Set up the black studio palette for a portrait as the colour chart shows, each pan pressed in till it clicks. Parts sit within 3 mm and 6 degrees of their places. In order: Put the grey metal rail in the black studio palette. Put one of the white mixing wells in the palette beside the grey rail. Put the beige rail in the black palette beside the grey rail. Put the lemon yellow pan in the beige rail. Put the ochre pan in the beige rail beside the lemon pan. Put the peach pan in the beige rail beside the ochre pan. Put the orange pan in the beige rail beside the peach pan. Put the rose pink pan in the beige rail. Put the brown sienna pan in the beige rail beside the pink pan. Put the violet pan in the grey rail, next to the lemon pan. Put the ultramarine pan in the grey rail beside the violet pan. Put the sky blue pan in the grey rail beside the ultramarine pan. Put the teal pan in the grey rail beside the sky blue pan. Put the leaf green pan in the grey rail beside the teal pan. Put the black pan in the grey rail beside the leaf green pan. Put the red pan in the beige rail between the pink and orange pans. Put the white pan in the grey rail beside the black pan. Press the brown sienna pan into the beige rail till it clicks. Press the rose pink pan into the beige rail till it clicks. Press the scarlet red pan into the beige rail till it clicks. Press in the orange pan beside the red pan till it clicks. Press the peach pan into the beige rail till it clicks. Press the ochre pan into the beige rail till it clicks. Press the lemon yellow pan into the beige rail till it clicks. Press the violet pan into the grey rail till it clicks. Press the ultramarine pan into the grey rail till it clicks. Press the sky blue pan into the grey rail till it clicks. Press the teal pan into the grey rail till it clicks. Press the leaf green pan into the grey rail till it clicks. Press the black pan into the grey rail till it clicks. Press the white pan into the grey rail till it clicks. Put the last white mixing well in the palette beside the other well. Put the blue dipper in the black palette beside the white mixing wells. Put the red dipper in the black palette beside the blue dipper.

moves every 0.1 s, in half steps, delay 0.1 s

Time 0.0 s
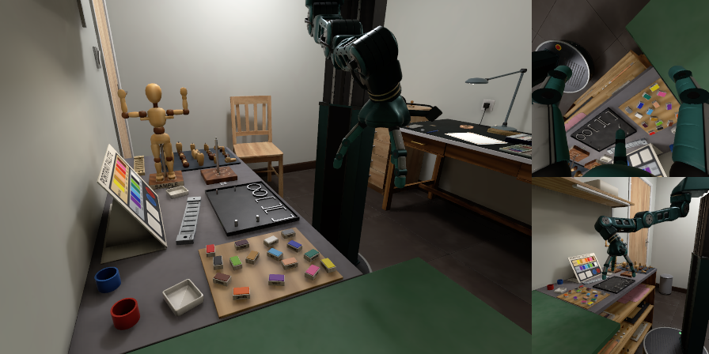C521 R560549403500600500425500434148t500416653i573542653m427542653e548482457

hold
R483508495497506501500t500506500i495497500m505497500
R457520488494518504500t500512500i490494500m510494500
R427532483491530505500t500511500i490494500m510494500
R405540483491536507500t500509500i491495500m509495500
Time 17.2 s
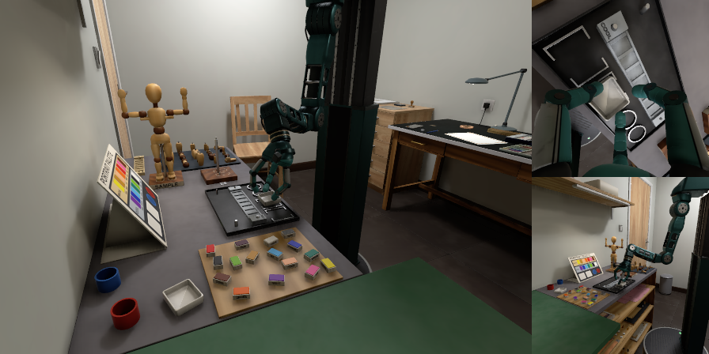C521 R498586453466593485424482562053t500462653i525515651m468518653e540545526

Rt500512497i493496497m515492495
Rt500513496i493496497m516491494
R497500501498502495500i497498499m516491495
R495502502497502488500t500511497i500500501m514492496
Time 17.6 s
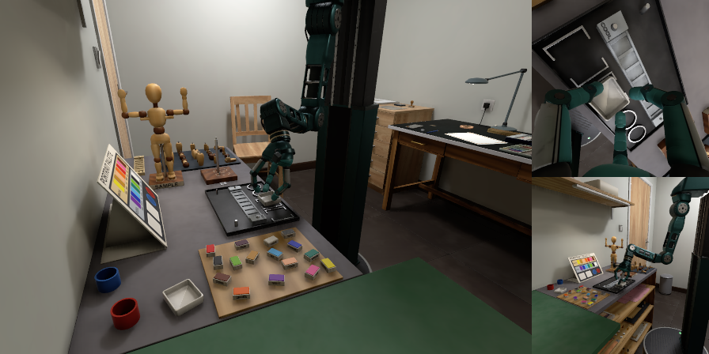C521 R498586453466593485424482562047t500462653i518511648m468518653e540544526

R495502502496502485500i503502502m513493496
R495504502494500489500t500509497i504502501m512493496
R497504501496500494500t500508498i504502501m510494497
R500506500t500507498i504502501m509495497
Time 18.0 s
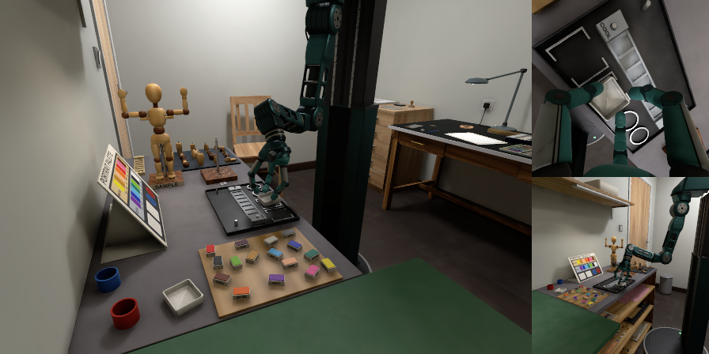C521 R497587454474595482423491563050t500463652i521512649m468519653e538544526

R500504500t500509498i501500500m512493496
R497502501t500512497i496498499m515492495
R495500502t500513497i494496498m517490494
R492500503
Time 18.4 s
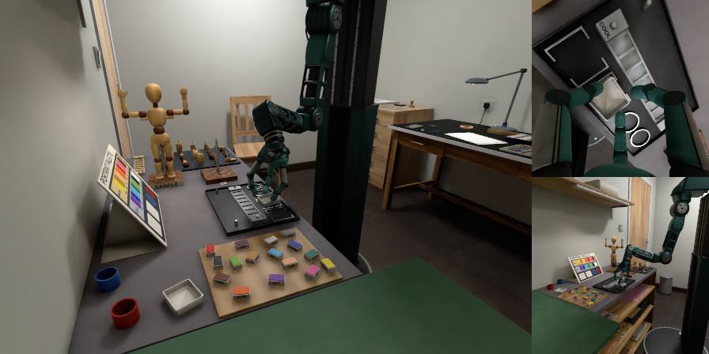C521 R497588454474595482423491563050t500463652i521512649m468519653e538544526

R496502500501500503500i498499499m516491494
R500504500503500508500t500511497i502501501m513493496
R504506500505500513500t500509498i505503502m510494497
R504508500506500516500t500507498i507504502m508495497
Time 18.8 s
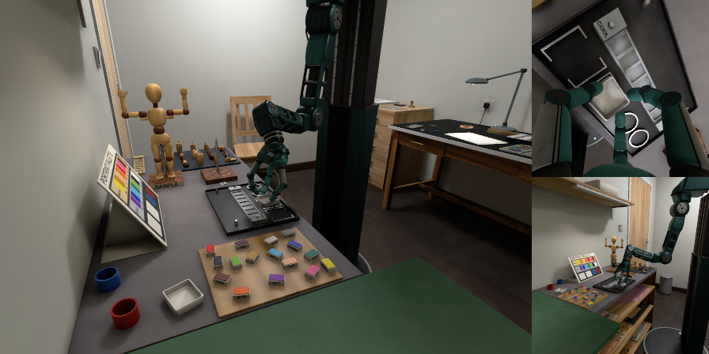C521 R496588454471594483423488563048t500462653i519511649m468518653e539544526

R503508499504500511500m507496498
Ri504502501
R502502501t500504499i505503501m504498499
R503498499t500498500i510506502m498501500
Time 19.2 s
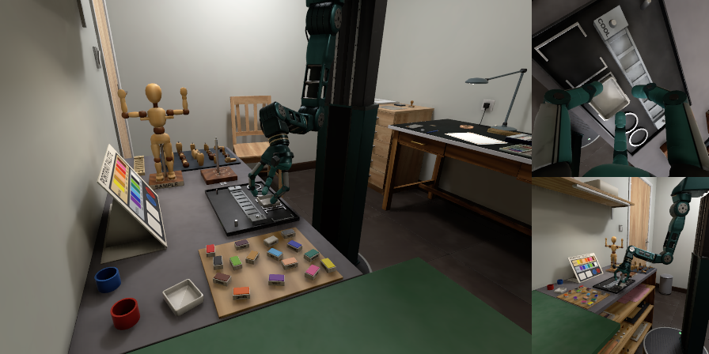C521 R497589453465593485424482563053t500462653i525515651m468518653e540545526

Rt500494500i512507502m493504500
R503496499t500493500i510506501m492504500
hold
R500496500t500499500m498501500
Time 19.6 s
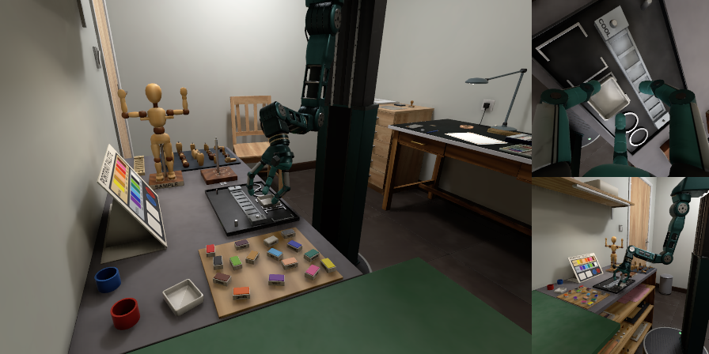C521 R497589453466593485424482563070t500456652i537521652m462522653e540545526

hold
hold
hold
R500478500t500503500i498499500m503499500
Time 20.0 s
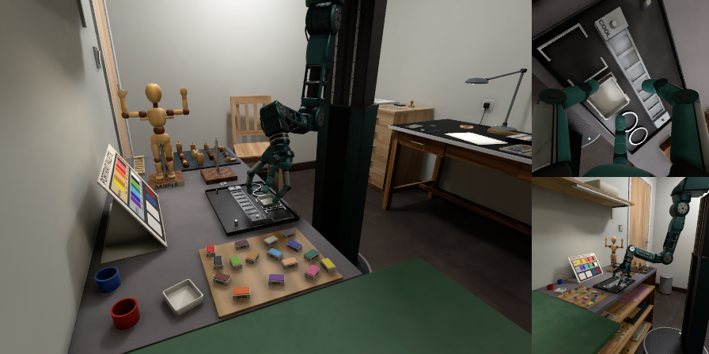C521 R497588453466593485424482563072t500456652i539522652m461522653e540545526

R503454499t500505500i496498500m504497500
R506426496500496500500t500505500
R513414495502492501500t500505500i496498500m505497500
R524414489500488500500t500504500i496498500m505497500
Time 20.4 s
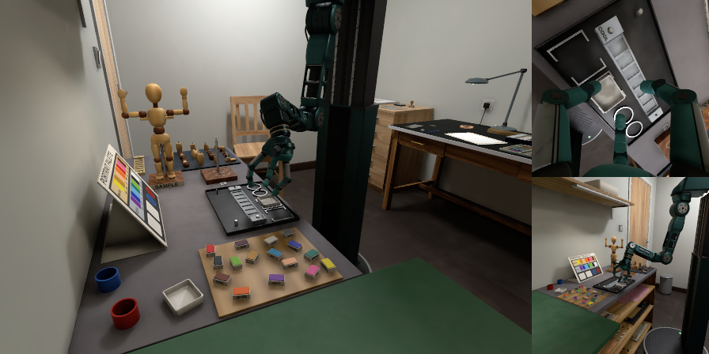C521 R498578453466593485423482562064t500461653i536521652m465520653e538544523

R538426484500486500500t500501500i499499500m501499500
R551440478500482500500t500505499i494497499m506497499
R561452476502480501500t500501500i498499500m501500500
R569468471501480498500t500504499i495497499m505497499
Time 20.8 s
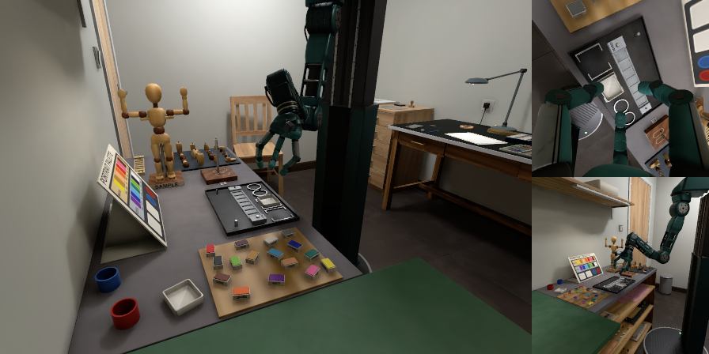C521 R506563449467592481417481553054t500465652i531518652m470517652e538542517

R573480468501480498500t500499500i500500501m499501500
R562492473500484500500
R543498482500490500500
R521500492
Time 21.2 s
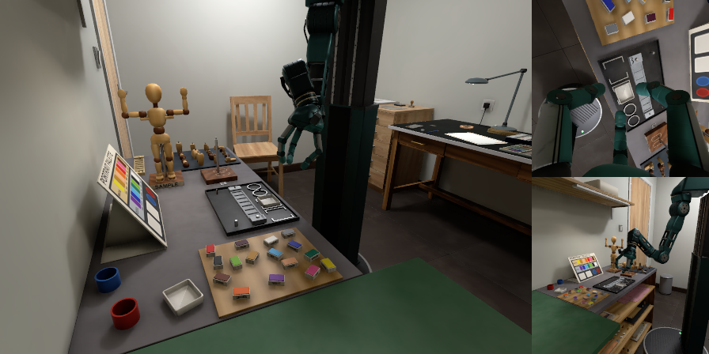C521 R520559443469592477411481542053t500465652i531518653m470517652e540542514

hold
hold
hold
hold
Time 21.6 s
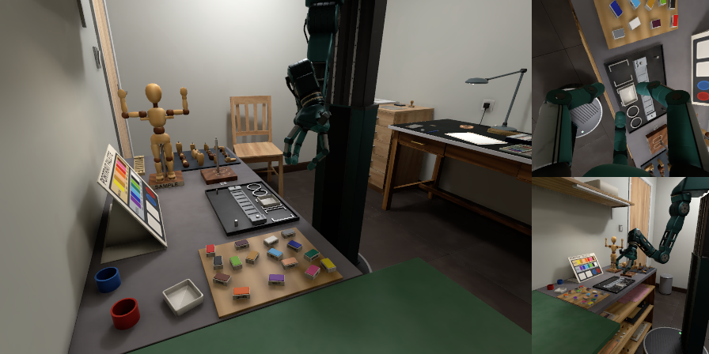C521 R521559443470593477411481541054t500465652i531518653m470518652e540542514

hold
B500500494
B500500483
B500500469
B499500457
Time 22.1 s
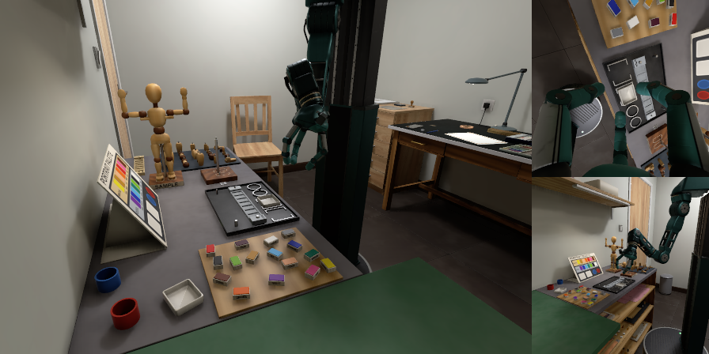C521 R518559444469593478412481544054t500465652i531518653m470518652e539542515

R497500501 B499500446
B499500437
R499500502 B499500429
B499500423
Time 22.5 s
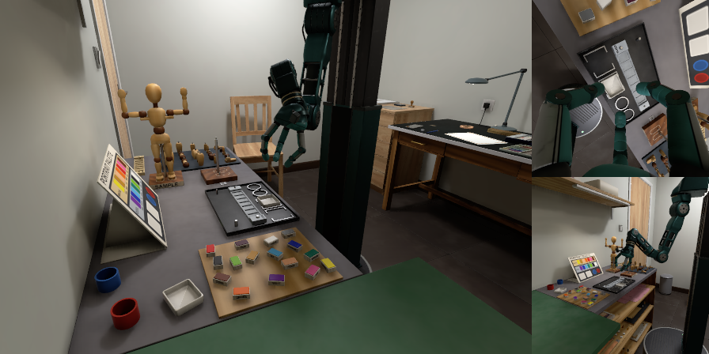C521 R502559453466593483420481557054t500465652i531518653m470518652e533542520

B499500419
R499500502 B499500418
B499500418
B499500420
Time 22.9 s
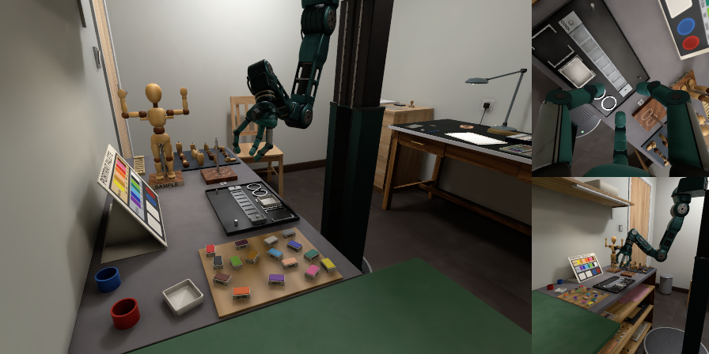C521 R481560470464593491435481574054t500465652i531518653m470518652e527542528

B499500425
B499500431
B500500439
R501500498 B500500450
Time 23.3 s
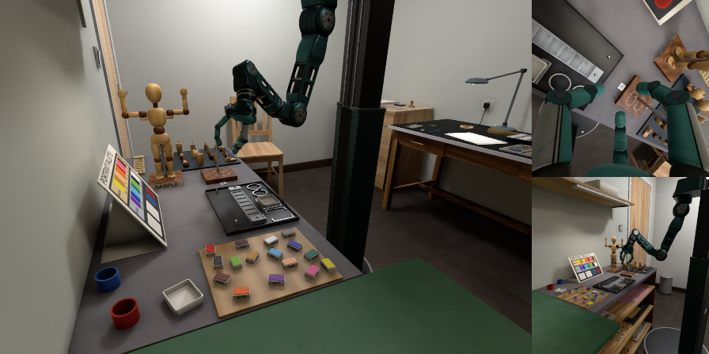C521 R466560490463593499452481586054t500465652i531518653m470518652e523542537

B499500461
B499500473
R501498498 B500500486
R502498496
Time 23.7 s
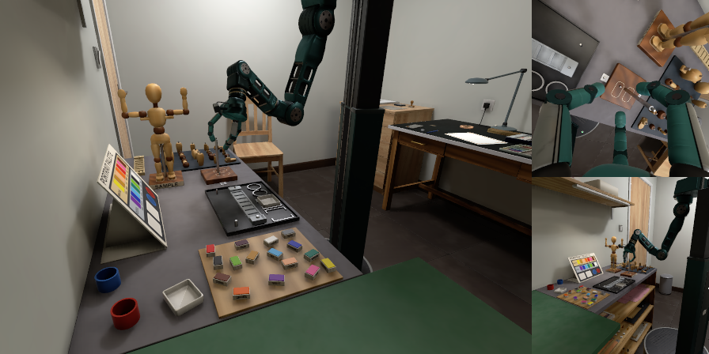C521 R460560500463593503461481590054t500465652i531518653m469518652e522542540

hold
hold
hold
hold
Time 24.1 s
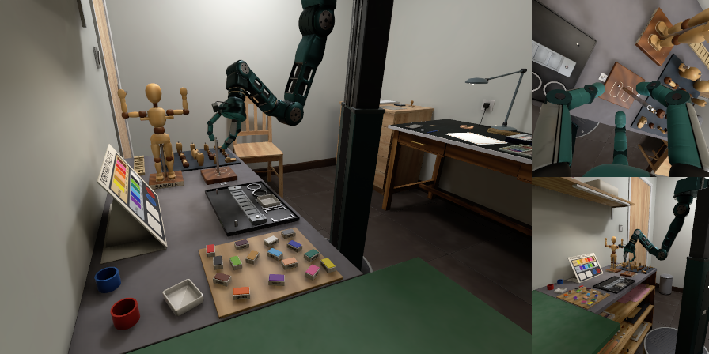C521 R460559500463593503461481590054t500465652i531518653m469518652e521542540

R505476519491508505500
R507452538482514512500
R503444558479516517500
R494450569482514521500
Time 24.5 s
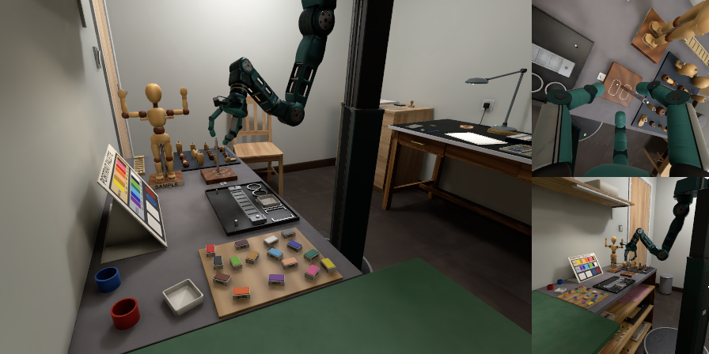C521 R461553505458591498468487594054t500465652i531518653m469518652e525543544

R475462577488514523500
R455474579490514524500
R433484580491514525500
R419488580491514525500
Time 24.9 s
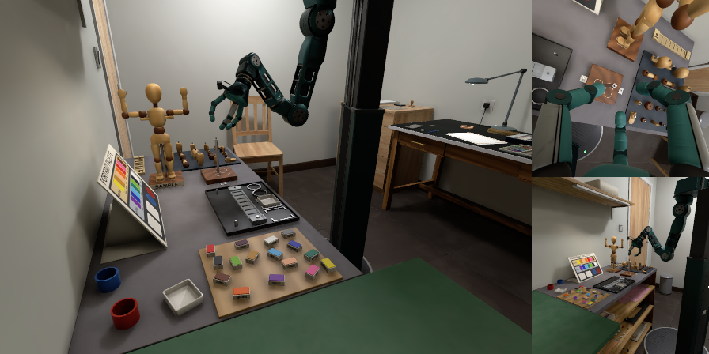C521 R454546520443582494479492597054t500465652i531518653m469518652e528544550

R413492580490514524500
R413494580490516524500
R412496577490516524500
R410494572492514523500
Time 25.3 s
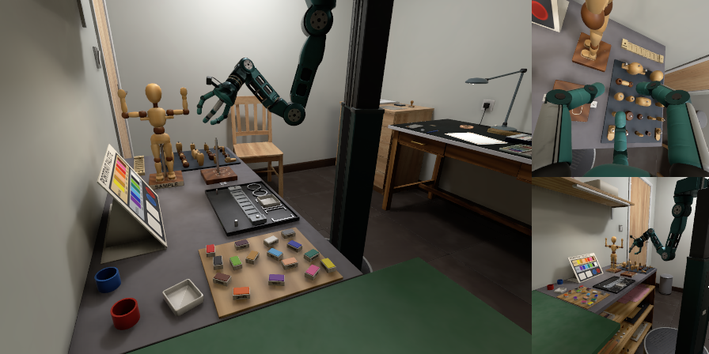C521 R436544537430571495490497599054t500465652i531518653m469518652e525544555

R404492561494512524500
R399490546498514525500
R396490524503522523500
R399492506507528518500
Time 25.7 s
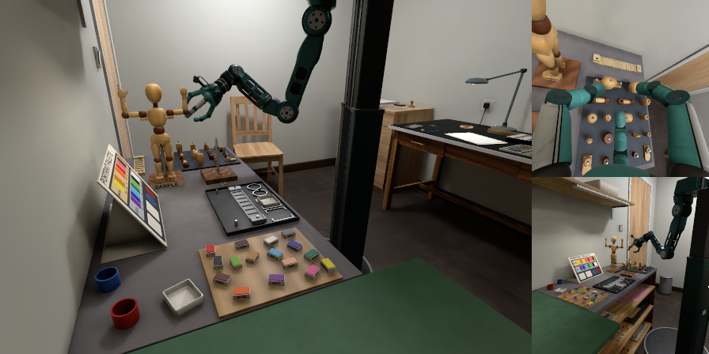C521 R416542549419559500500499600054t500465652i531518653m469518652e518541557

R419494491508528512500
R445496487506526507500
R472498488503516503500
R492498494501506503500
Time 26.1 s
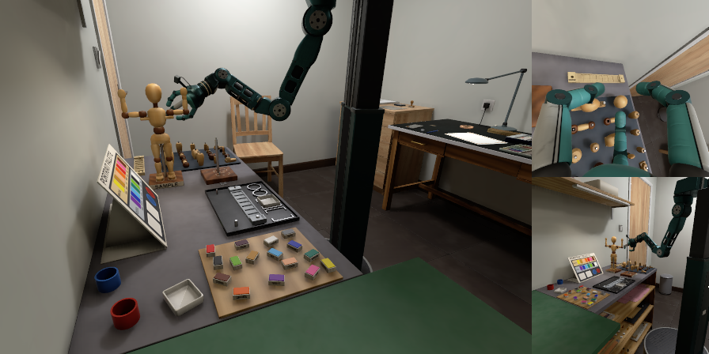C521 R401541549417552519519496598054t500465652i531518653m469518652e511539554

hold
hold
hold
hold
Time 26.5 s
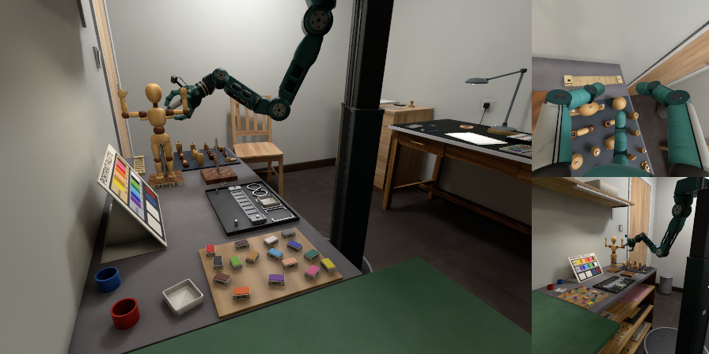C521 R401541548417552519520496598054t500465652i531518653m469518652e511539554

hold
Re496508500
R500498500
Re491514500
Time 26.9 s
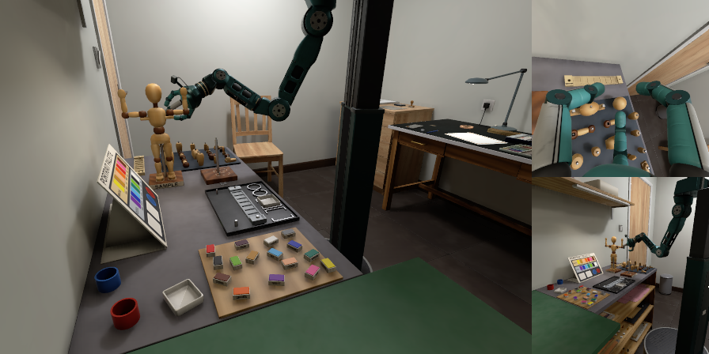C521 R401541548417552519520495598054t500465652i531518653m469518652e511540554

Re491516500
Re489520500
Re487520499
Re485522500
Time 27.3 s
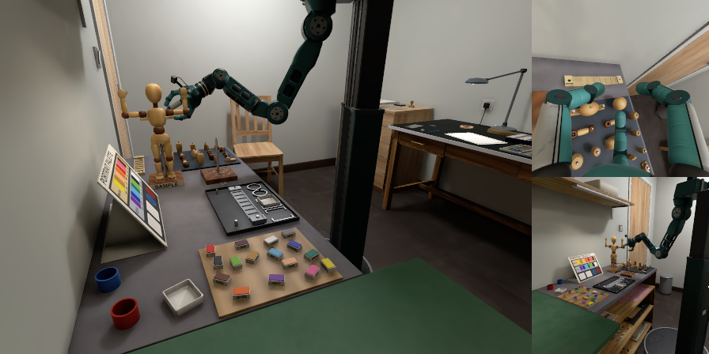C521 R400541548417552519520495598054t500465652i531518653m469518652e509543554

Re485524500
Re483526499
Re480526500
Re478528499
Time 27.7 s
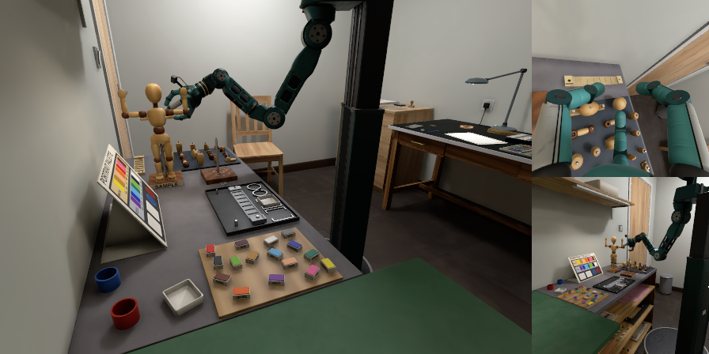C521 R400541548417552519520496598054t500465652i531518653m469518652e505549554

R500498500e476528500
Re474528500
Re474528500
Re474528500
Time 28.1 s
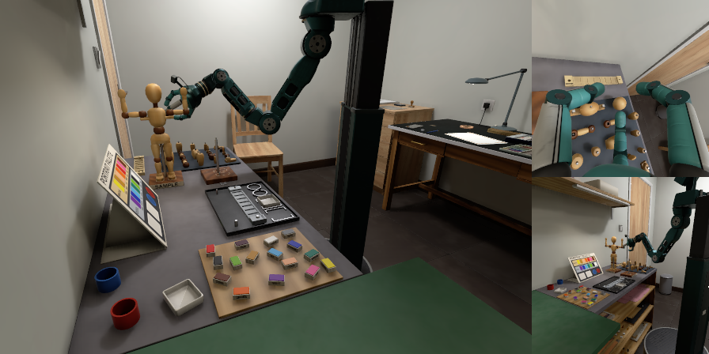C521 R400540548417552519520496598054t500465652i531518653m469518652e500555554

Re474526500
Re474524500
Re474524500
Re472524499
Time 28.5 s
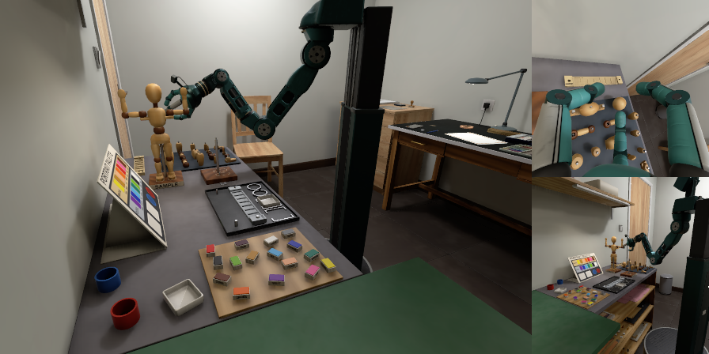C521 R400540548417552519520495598054t500465652i531518653m469518652e495560554

Re471522501
Re471522501
Re471520501
Re471520501
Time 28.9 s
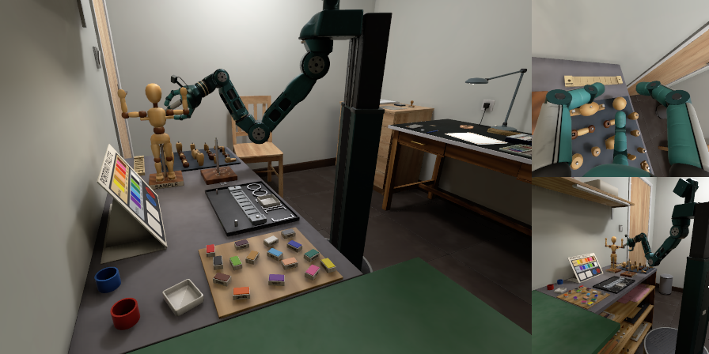C521 R400540548417552519520495598054t500465652i531518653m469518652e491563554

Re471518501
Re472518499
Re472516499
Re474516500
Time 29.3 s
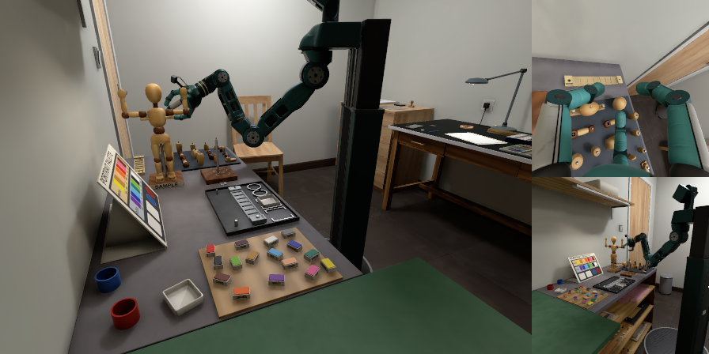C521 R400540548417552519520495598054t500465652i531518653m469518652e483568554

R500500500e474514500
Re474514500
Re474512500
R500500500e476512500
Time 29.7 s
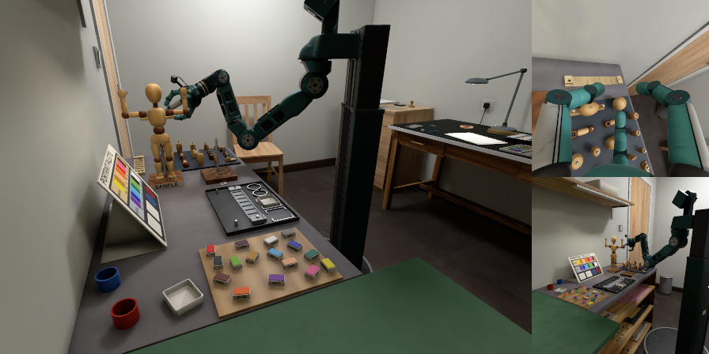C521 R400540548417552519520495598054t500465652i531518653m469518652e478570554

Re476510500
Re480510500
Re483506499
R500500500e487506501
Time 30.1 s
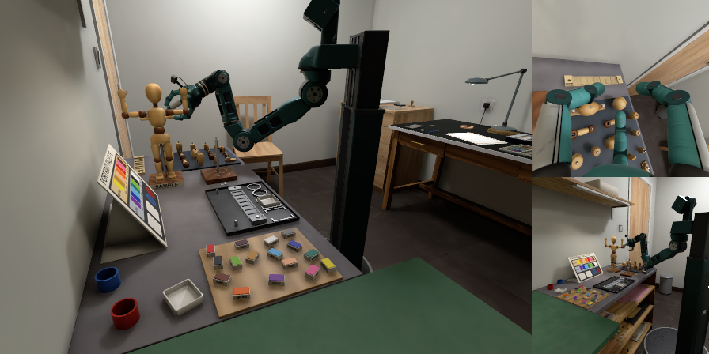C521 R400540548417552519520495598054t500465652i531518653m469518652e474572554

Re489506500
Re491504500
hold
Re496504500
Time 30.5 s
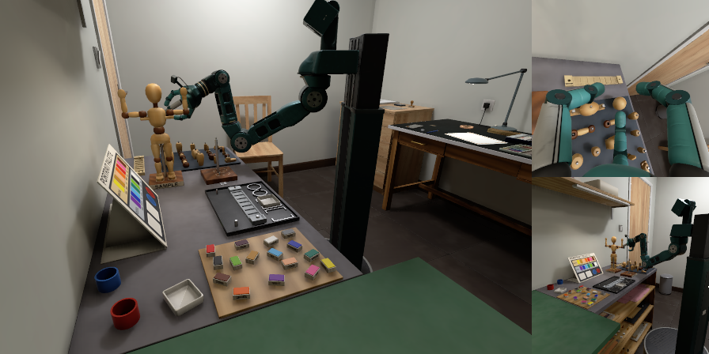C521 R400540548417552519520495598054t500465652i531518653m469518652e472573554

R500502500
hold
hold
hold
R475508498491508492500t500501500i497498499m501499500
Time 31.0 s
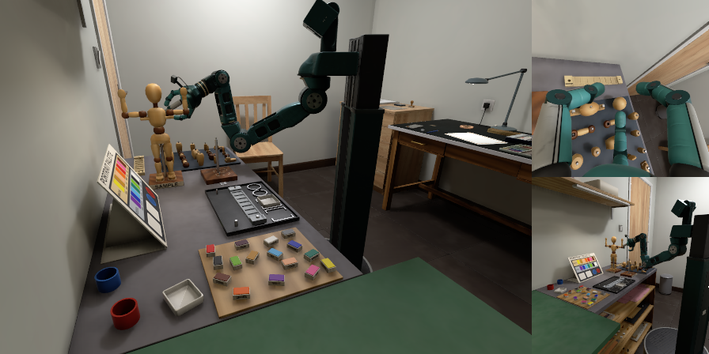C521 R400541548417552519520495598054t500465652i531518653m469518652e471573554

R450516496481516483500t500504500i495497499m504498500
R428532495470526474500
R424550495460532467500t500504500i496498500m504498500
R423562497453536467500t500504500i497498500m504498500
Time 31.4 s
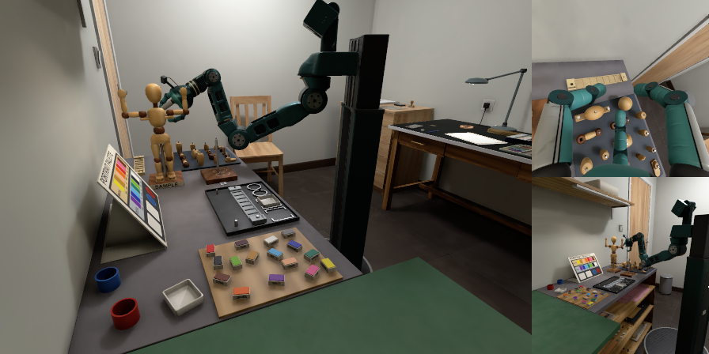C521 R390546548427566521533506594046t500468652i527515652m473516652e468566553

R429568497450538470500t500501500i499499500m501499500
R433576499448538473500t500505499i493496498m507496498
R435582500445538476500t500500501i499500500m501500500
R436588501445538481500t500505499i494496498m506496498
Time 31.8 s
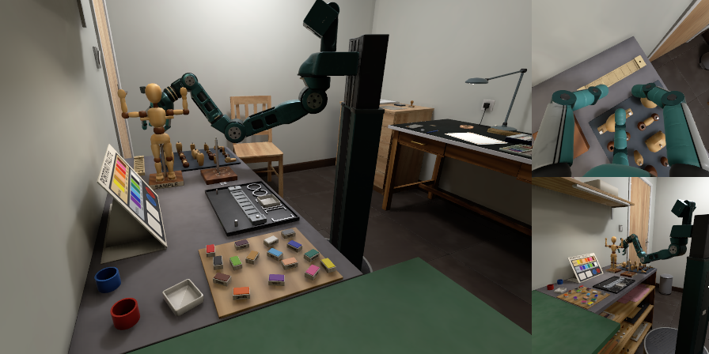C521 R377561547449585510559527576036t500472652i522513651m477513651e465560554

R436590501445536485500t500500501i502501501m498501501
R441590500450532489500
R447584501457528492500
R461564500471520496500t500499500
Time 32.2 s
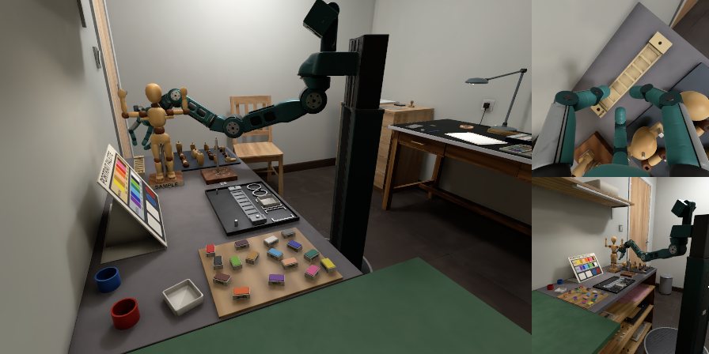C521 R365579546459591489578541547037t500473653i523513652m477513652e464556558

R474544500482514501500
R487522501
R496510500497502501500
R497500501
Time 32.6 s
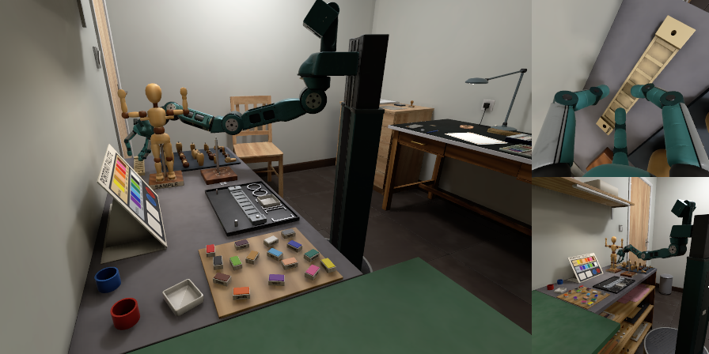C521 R360587546458589483582545535038t500472652i523513652m476514652e463554558

hold
hold
hold
R497516503
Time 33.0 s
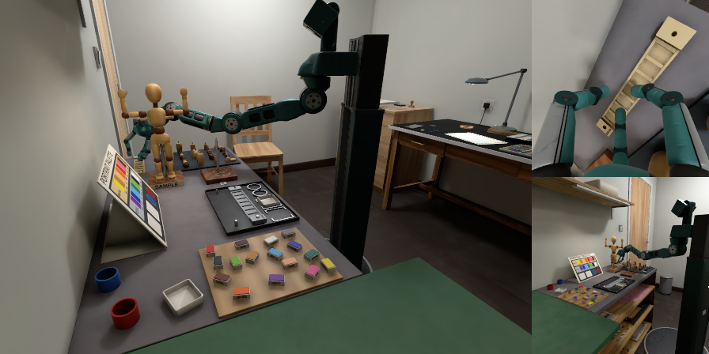C521 R360587546458589482582545535038t500472652i523513652m476514652e463554558

R492530503
R494532504
R497524501t500503500i498499500m502499500
R500518500t500508500i493496500m507496500
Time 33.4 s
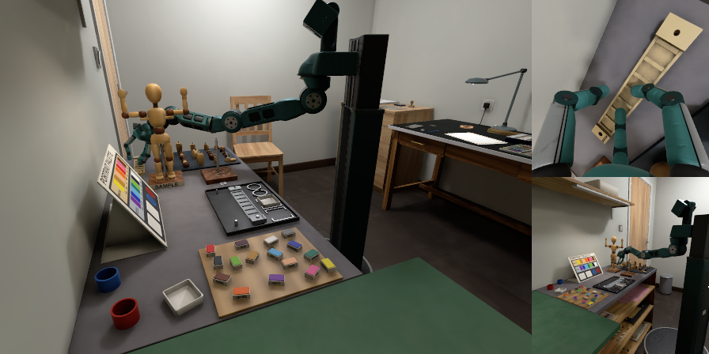C521 R359592547459589482582545535038t500473652i523513652m476514652e463553559

R500514500t500502500i498499500m502499500
Rt500507497i491495496m509495496
R500504500t500504500i500500499m500500499
Ri500500501m499500500
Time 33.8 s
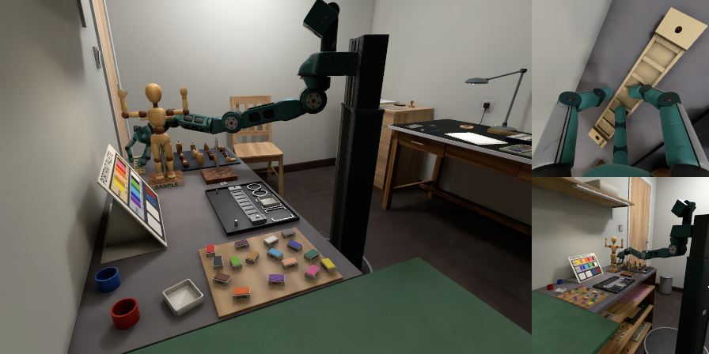C521 R359594547458589482582545535028t500481651i520512652m479512652e463553559

Rt500502501i501500500
Rt500502499i495497498m505497499
Rt500509495i486492493m514492494
Rt500515492i478487488m521488489
Rm522487488
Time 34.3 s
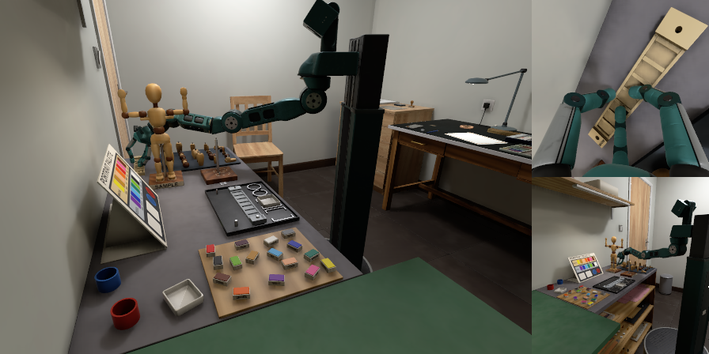C521 R359594547458589482582545535023t500487649i520512652m480512652e463553559

Rt500506497
Rt500501500
hold
Ri477487487
R500498500
R500492500e500496500
R500480500e500482500
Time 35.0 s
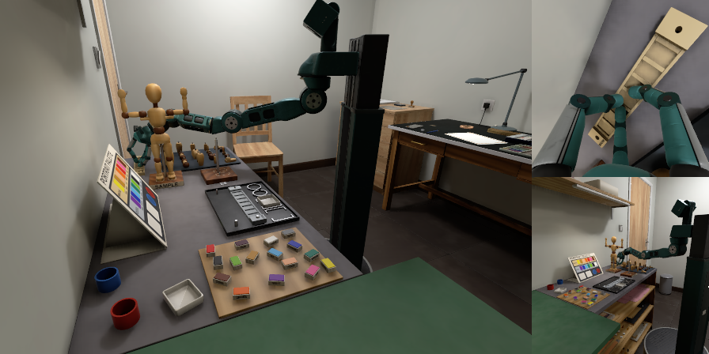C521 R359594547459589482582545535017t500496645i520512652m480512652e463553559

R500466500e500468500
R500456500e500458500
R500450500e500458500
R500448500e500458500
